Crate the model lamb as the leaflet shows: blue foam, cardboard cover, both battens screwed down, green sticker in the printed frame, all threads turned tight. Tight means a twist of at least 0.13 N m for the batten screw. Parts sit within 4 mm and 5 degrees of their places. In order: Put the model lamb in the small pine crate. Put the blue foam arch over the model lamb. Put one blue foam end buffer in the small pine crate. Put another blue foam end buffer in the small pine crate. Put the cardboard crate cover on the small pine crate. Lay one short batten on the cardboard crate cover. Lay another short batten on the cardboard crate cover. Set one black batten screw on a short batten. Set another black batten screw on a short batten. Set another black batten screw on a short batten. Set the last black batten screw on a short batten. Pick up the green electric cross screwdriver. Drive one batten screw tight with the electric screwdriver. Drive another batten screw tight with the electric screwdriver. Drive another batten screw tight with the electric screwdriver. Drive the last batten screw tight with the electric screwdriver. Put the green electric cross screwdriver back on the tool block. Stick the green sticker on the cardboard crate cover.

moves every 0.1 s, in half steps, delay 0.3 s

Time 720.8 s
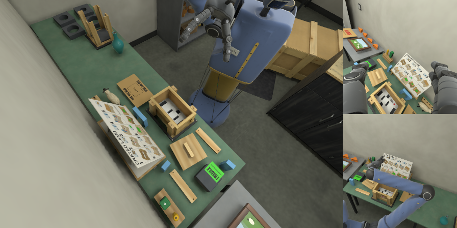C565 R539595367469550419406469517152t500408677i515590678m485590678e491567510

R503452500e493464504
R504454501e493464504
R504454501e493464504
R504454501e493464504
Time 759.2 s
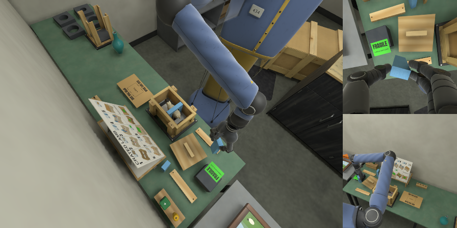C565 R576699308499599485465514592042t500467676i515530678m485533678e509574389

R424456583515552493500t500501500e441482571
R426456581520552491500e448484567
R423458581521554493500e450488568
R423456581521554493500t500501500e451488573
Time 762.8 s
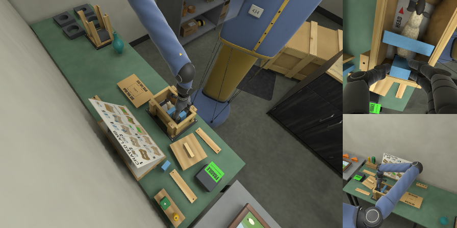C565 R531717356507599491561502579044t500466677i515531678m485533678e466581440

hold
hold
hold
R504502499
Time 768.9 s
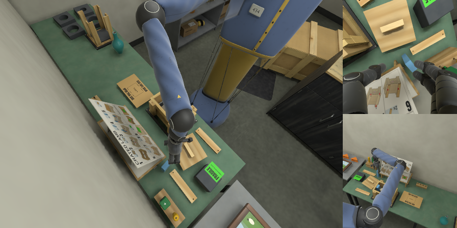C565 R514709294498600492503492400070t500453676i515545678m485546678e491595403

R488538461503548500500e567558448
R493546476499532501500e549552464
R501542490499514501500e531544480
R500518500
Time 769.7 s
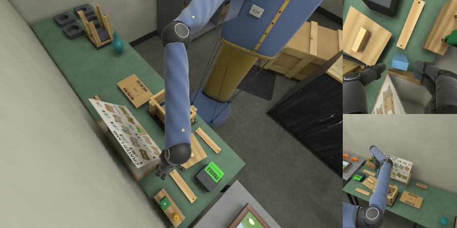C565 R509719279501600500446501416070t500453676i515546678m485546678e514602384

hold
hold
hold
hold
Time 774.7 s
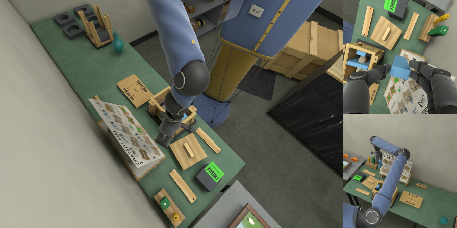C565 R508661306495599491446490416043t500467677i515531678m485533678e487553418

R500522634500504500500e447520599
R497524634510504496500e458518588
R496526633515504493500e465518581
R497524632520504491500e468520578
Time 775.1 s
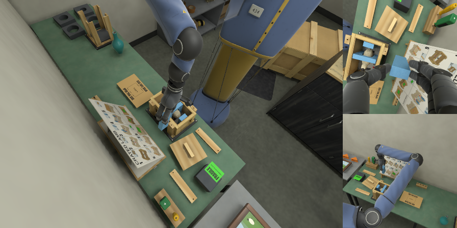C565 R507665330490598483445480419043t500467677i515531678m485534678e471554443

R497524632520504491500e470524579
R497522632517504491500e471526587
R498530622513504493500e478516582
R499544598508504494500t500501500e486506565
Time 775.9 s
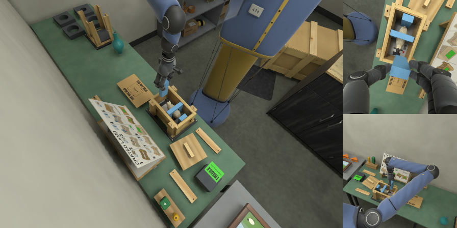C565 R504678388497600498439497421044t500466677i515531678m485534678e458559479

hold
hold
hold
R504496501
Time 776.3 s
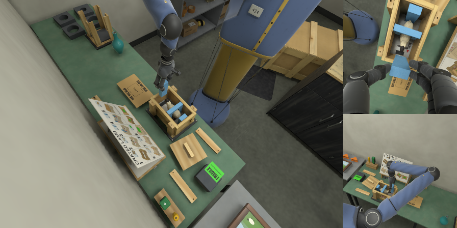C565 R504687392498600500439498421044t500466677i515531678m485534678e457563480

hold
R504496499
R504496499
hold
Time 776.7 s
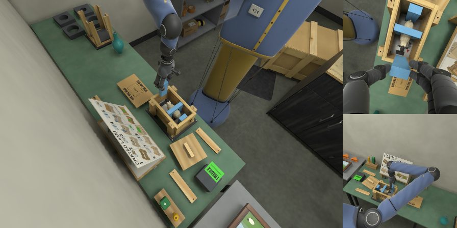C565 R504686392498600499439498421044t500466677i515531678m485534678e457563481

hold
R503502497501502499500
R501514493501502496500
R503548494
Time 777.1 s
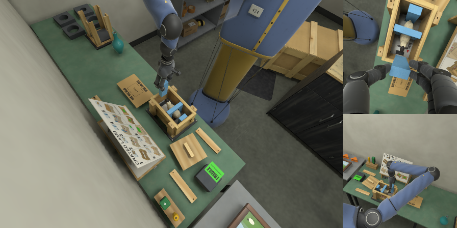C565 R504686392498600500439498421044t500466677i515531678m485534678e457563480

R503580497501500499500e497540472
R507600499504500501500e498544456
R507600496504500504500
R510586496504500507500e500568455
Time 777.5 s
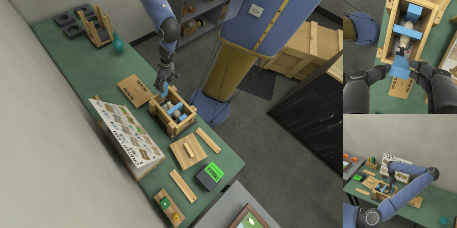C565 R504691390500600500438500421044t500466677i515531678m485534678e457566478

R508562497506500508500e501560459
R507532499e503536475
Re501514493
R504496501500500500500
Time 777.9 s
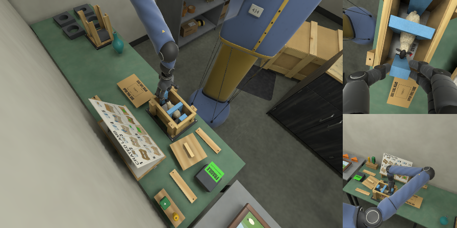C565 R505712389498600505438502422044t500466677i515531678m485534678e457576467

hold
hold
R501502501
R499508504
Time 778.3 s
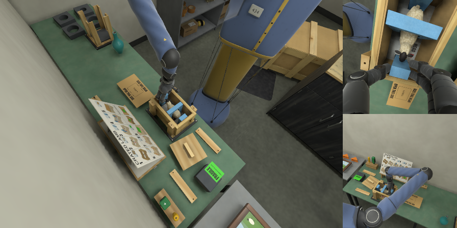C565 R505716389496600506438502422044t500466677i515531678m485534678e458580464

R499506504
R501502504499500499500
R503500503497500497500
R501502504496500499500
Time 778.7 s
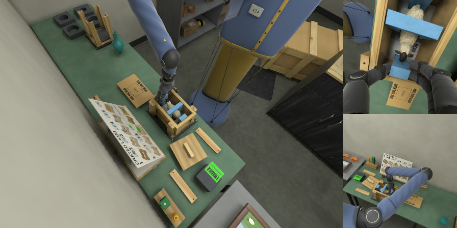C565 R505718389496600507438503422044t500466677i515531678m485534678e457581464

R500504506494500497500
R499506507496500496500
R499502504497500497500
hold
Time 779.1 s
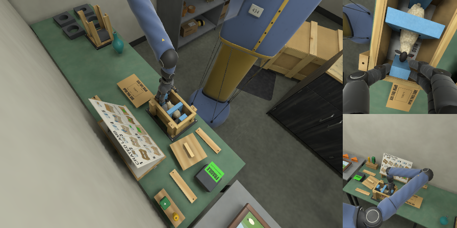C565 R504719390497600505438502422044t500466677i515531678m485534678e457582466

hold
hold
R501504504499500499500t500501500m500499500e494516517
R499510507496502499500t500499500m500499500e490530533
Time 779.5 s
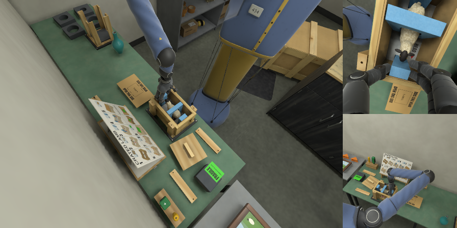C565 R504720390499600503438502422044t500466677i515531678m485534678e456583470

R499508507496502499500t500498500i500502500m500502500e492534531
R501504504499500499500t500497500i500503500m500503500e495528520
R503500500t500496500i500505500m500505500
Rt500493500i500507500m500506500
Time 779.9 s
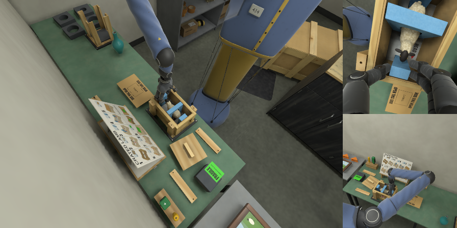C565 R503721391500600502438501422044t500466677i515531678m485534679e455586472

Ri500506500m500504500
hold
Rt500499499
hold
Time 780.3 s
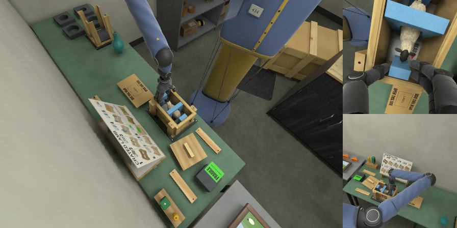C565 R503722391500600501438501422054t500461677i515536678m485538679e454589474

hold
hold
R503474500t500492500i500509500m500509499
R503448500500498500500t500483500i500517500m500517499
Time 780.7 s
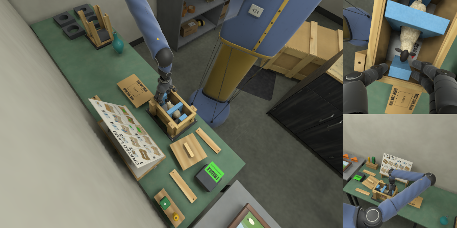C565 R503722391500600501438501422060t500458677i515540678m485540679e454589474

R497424506500490500500t500476500i500524500m500524499
R489416511500478500500t500476500i500526500m500526500e497458537
R475434517499458501500t500477500i500522500m500522500e496464547
R463462523500444503500t500473500i500522501m500522501e495482548
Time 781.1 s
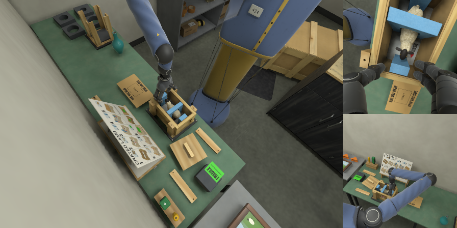C565 R503717391500600501438501421074t500450676i515547678m485548678e454587476

R459486527497438506500t500483501e495498554
R461496526494436509500i500509500e496502555
R463500529494436514500t500496499i500506499m500506499e495506559
R463498529493436518500t500497499i500505499e496508564
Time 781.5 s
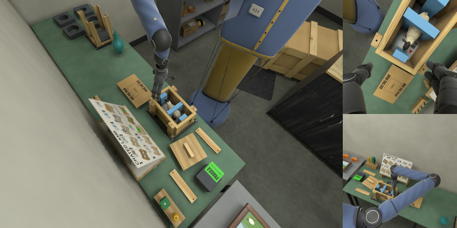C565 R497704395499600499468499405145t500414677i515582679m485582679e453580485

R462498530492436523500t500498499e499510564
R462500530495436526500
R463500529495438528500
R463502529497438531500
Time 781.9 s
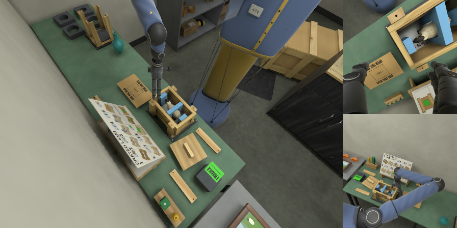C565 R488704400492599492510493401152t500408677i515589678m485589678e453580497

R462500527503440528500
R462500527510440524500e505512552
R461502526518440513500e506506545
R459502524528438500500e504500527
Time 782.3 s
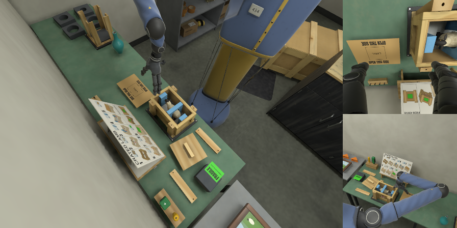C565 R478705407477595481560499420152t500408676i515591678m485590678e453584511

R459504524530438493500e503500520
R458506523528438488500e502498510
R458512526524438487500e501500504
R458516526521438487500
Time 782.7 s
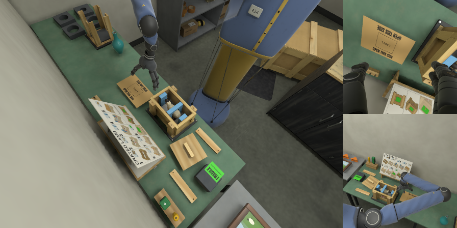C565 R470706411478596483586511450152t500408676i515591678m485590678e453585520

R458520526517438489500
R458528526513436490500e499522504
R459540527508436491500e499528507
R462554527506438494500
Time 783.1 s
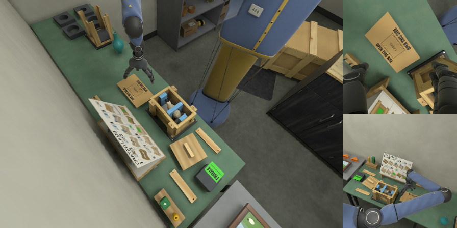C565 R459709417493600495600507503152t500408676i515591678m485590678e454584521

R466572523503446497500
R473584519500454500500
R483586514499468501500
R492582509499482501500
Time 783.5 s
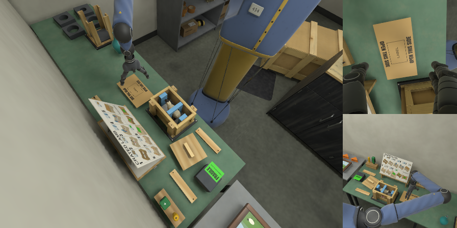C565 R450720423500600500588500548152t500408676i515591678m485590678e453588522

R499566504
R501548501e500528489
R504522501e500520497
R504506501499500501500e500512500
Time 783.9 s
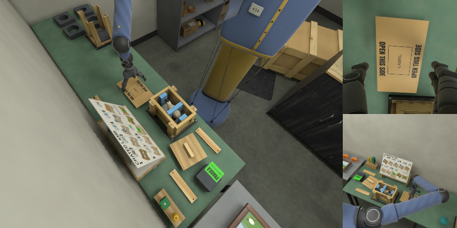C565 R446739425501600501576499565152t500408676i515591678m485590678e453594517

hold
hold
hold
hold
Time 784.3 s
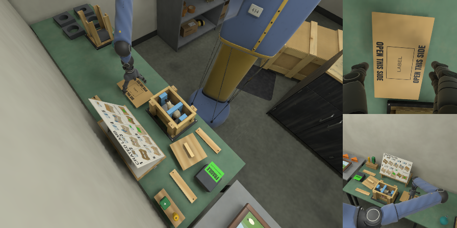C565 R446744425500600500576500565152t500408676i515591678m485590678e453598516

R500496500
hold
hold
hold
Rt500499499i500501499m500502499
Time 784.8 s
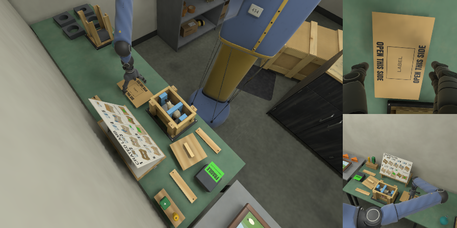C565 R446744425500600500576500565152t500408676i515591678m485590678e453598516

Rt500491495i500509495m500509495
Rt500481488i500519489m500519489
Rt500476483i500524485m500524485
Rt500482485i500520486m500520486
Rm500512491
Rt500496496
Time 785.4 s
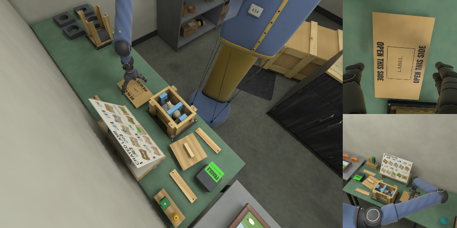C565 R446744425500600500576500565152t500395669i515603671m485602671e453598516

hold
hold
R504510499500502500500t500509508i500491506m500491506e500518494
R504524499501504501500t500513511i500487509m500487509e500526492
R504534499501504501500t500513510i500488508e500530486
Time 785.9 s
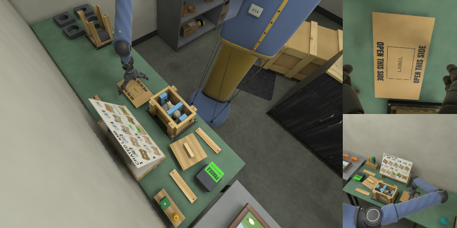C565 R446744425500600500576500565152t500381657i515618660m485617661e453598516

R503536497t500506504i500491506m500491506e500524483
R504532499500502500500t500504504i500494504e498516479
R503524500t500502502
Rt500500501i500499500
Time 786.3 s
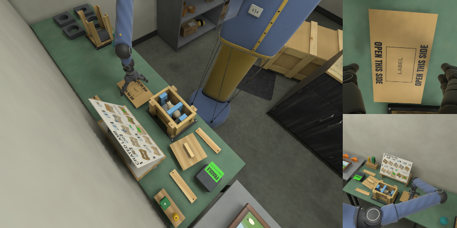C565 R446748424500600501578500563152t500392666i515607668m485607668e452602515

Rt500502501i500499500
R504496501
hold
Rt500505504i500498502m500496503
